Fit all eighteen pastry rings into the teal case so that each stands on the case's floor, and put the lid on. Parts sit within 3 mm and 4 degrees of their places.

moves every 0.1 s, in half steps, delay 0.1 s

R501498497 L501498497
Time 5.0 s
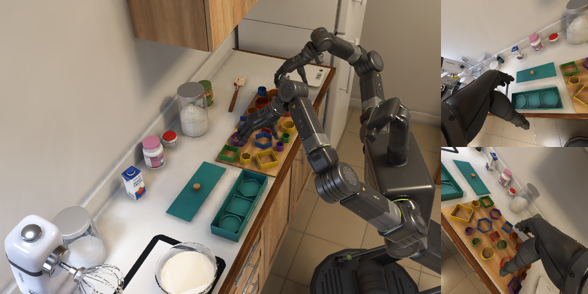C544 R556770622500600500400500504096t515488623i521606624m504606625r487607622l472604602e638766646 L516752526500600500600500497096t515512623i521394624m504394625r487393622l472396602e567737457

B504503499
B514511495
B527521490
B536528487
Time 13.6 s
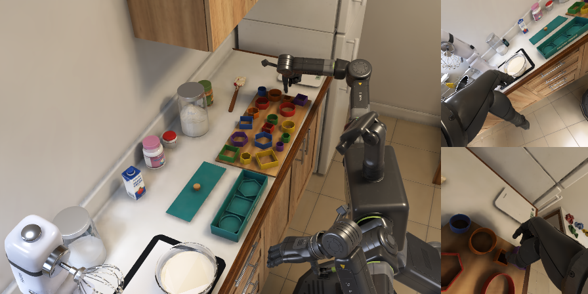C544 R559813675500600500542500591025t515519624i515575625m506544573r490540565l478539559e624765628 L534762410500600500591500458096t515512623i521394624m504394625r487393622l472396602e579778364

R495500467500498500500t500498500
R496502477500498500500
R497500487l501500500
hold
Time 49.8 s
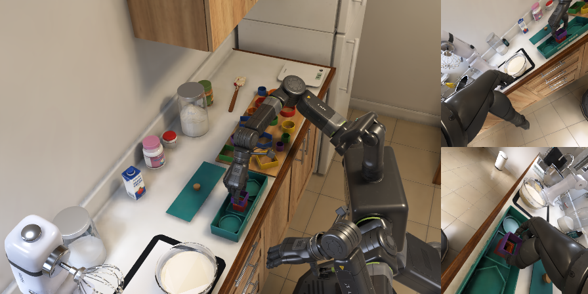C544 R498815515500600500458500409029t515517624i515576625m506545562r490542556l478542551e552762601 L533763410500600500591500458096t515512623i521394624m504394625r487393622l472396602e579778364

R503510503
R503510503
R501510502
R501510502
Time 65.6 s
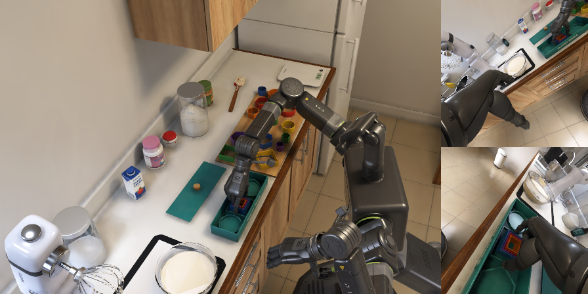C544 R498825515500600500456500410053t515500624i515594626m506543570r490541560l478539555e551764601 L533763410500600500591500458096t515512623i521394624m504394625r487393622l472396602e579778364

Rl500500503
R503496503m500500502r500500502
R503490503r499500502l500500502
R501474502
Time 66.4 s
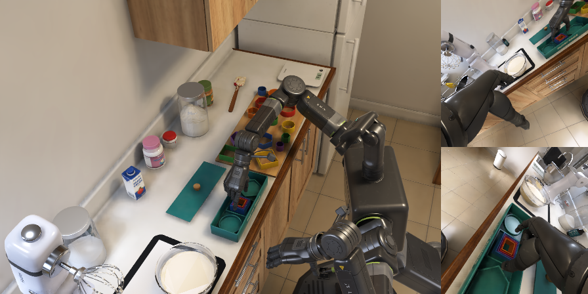C544 R498813517499600500456500410055t515499624i515594626m506543574r490540566l478539560e554760602 L533763410500600500591500458096t515512623i521394624m504394625r487393622l472396602e579778364

R489458583502498499500e528516539
R486478607
R485494621
R483496625500498500500e543516544
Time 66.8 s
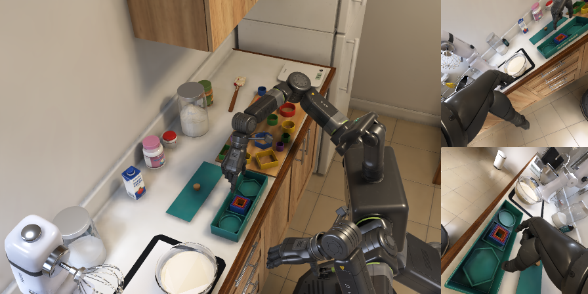C544 R496807533500600500457500410055t515499624i515594626m506543574r490540566l478539560e561764611 L533763410500600500591500457096t515512623i521394624m504394625r487393622l472396602e579778364

R485498626e541514539
R483498625500498500500
R483502625500498500500
R485508621e521512519
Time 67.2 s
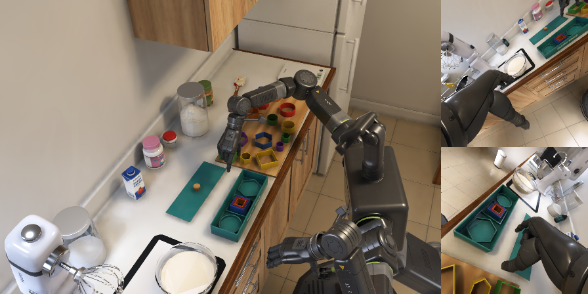C544 R492807559500600500458500409055t515499624i515594626m506543574r490540566l478539560e568768618 L533763410500600500591500458096t515512623i521394624m504394625r487393622l472396602e579778364

R486518612502498499500e516508513
R489526594
R492530565501498502500
R497528537
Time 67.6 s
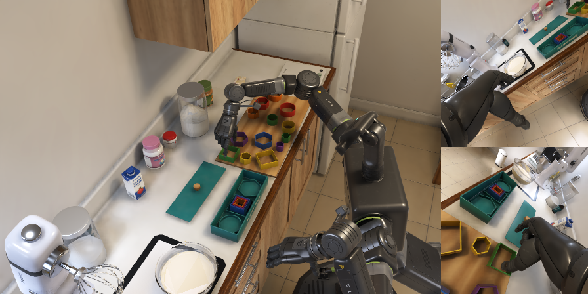C544 R489811580500600500459500409055t515499624i515594626m506543574r490540566l478539560e570771621 L533763410500600500591500457096t515512623i521394624m504394625r487393622l472396602e579778364

R497518515
R500508503
hold
hold
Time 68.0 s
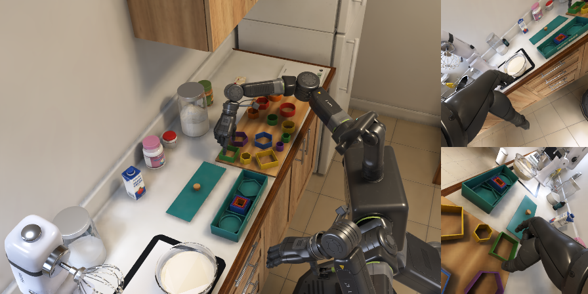C544 R489815584500600500460500408055t515499624i515594626m506543574r490540566l478539560e571772621 L533763410500600500591500458096t515512623i521394624m504394625r487393622l472396602e579778364

hold
hold
hold
R502498499
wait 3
R500506500
R500514503
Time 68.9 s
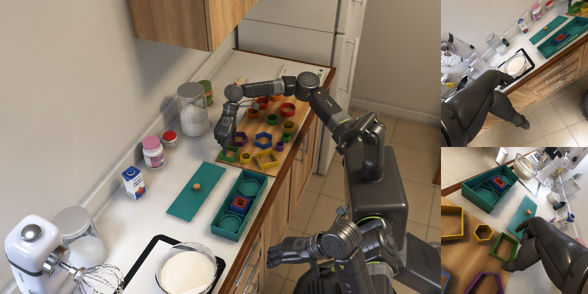C544 R488816583500600500460500409055t515499624i515594626m506543574r490540566l478539560e570772621 L533763410500600500591500457096t515512623i521394624m504394625r487393622l472396602e579778364

R500522503e495494497
R500526503499500498500
R500526500
R503526500
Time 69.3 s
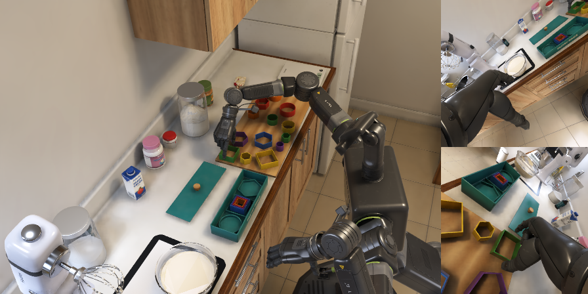C544 R488822584501600500460500408055t515499624i515594626m506543574r490540566l478539560e570773621 L533763410500600500591500458096t515512623i521394624m504394625r487393622l472396602e579778364

R503518500
R501510502
hold
hold
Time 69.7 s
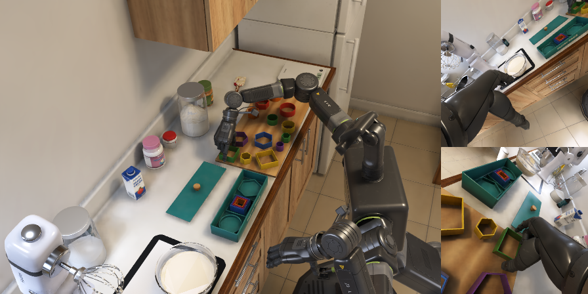C544 R488824584500600500460500408055t515499624i515594626m506543574r490540566l478539560e570774621 L533763410500600500591500457096t515512623i521394624m504394625r487393622l472396602e579778364

hold
R503498500t500506500i500495500
Rt500512500i500490500
Rt500513500i500489500
Rt499502500i500499500
Rt500505500i501495500m500500499r500500499l501500499
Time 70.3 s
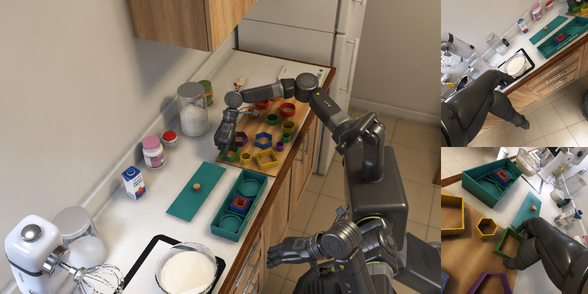C544 R488824584500600500460500408041t515508624i515586626m506543574r490540566l478539560e570774621 L533763410500600500591500457096t515512623i521394624m504394625r487393622l472396602e579778364

Rt500511500i501489500m500500497r500500497l501500497
Rt501515499i501485499
Rm500500497r500500497
R502494499t501515499i501485499m500500497r500500497l501500498
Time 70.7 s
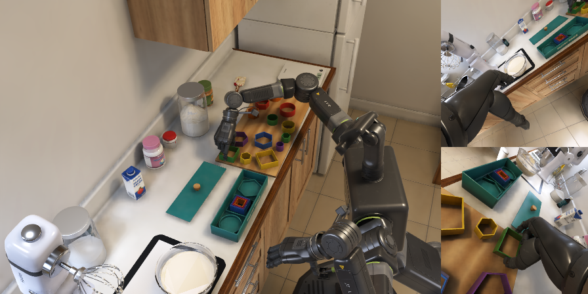C544 R488824584500600500460500408040t515509624i515585625m506543571r490540563l479540557e570774621 L533763410500600500591500458096t515512623i521394624m504394625r487393622l472396602e579778364

R502488499m500500497l501500498
R502472499m500500497r500500497l500500498
R501450502m500500497r500500497l500500498
R502432493
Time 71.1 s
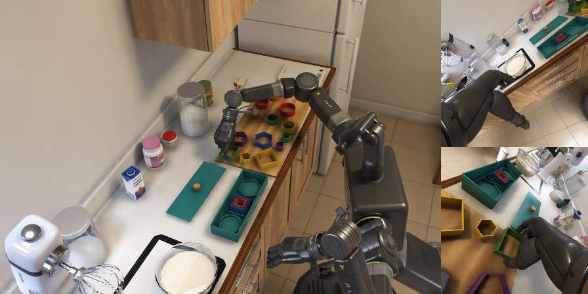C544 R488820584501600500460500408040t515509624i515585625m506543567r490540560l479540555e570772621 L533763410500600500591500458096t515512623i521394624m504394625r487393622l472396602e579778364

R505430478m500500497r500501498l500501498
R510442450
R513466420
R515484395t502515499m500501498r500501499l500501498
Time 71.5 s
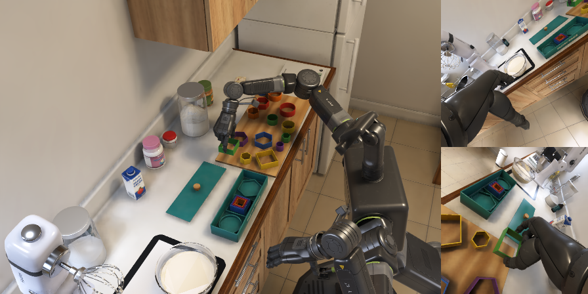C544 R489808577500600500460500409040t515509624i515585625m506543564r490541558l478541553e570766619 L533763410500600500591500458096t515512623i521394624m504394625r487393622l472396602e579778364

R518494379
R519496375500502500500
R521498377m500501500r499501499
R518498377
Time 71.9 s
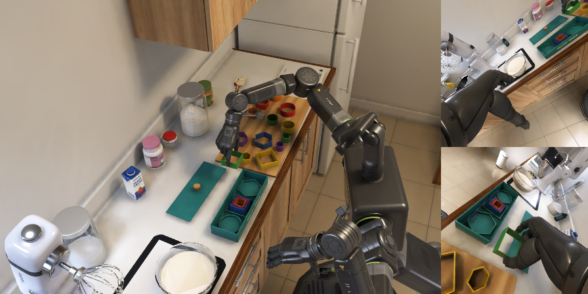C544 R493807549501600500459501409040t516509625i515585625m506545563r490542557l478541551e565760613 L533763410500600500591500458096t515512623i521394624m504394625r487393622l472396602e579778364

R519500375
R519504378498502501500
R519510387
R514520409e464496457
